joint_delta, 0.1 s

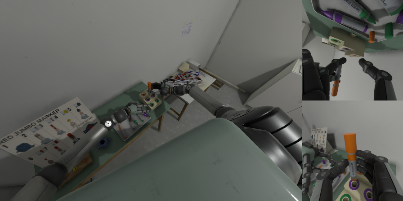R joints 11 43 -16 74 -43 34 114, 607 -260 195, 58 80 -13, 80 -59 -5, 15, tips 0 -17 144, 23 16 146, 0 16 146, -23 16 146. L joints 32 20 -68 88 -13 -28 -38, 561 -128 122, 51 -64 -58, 72 68 -12, 31, tips 0 25 144, 23 -101 130, 0 -24 146, -23 -101 130. Torso joints 890. Base. Camera 120 -33 806, 52 -25 -82, -43 -90 0

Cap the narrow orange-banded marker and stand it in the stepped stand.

R537450472468557465490485t500524488i500485494m500486494r500485494 L525454507452471369536501t500501500i500499499m500500500r500499499 B500500500
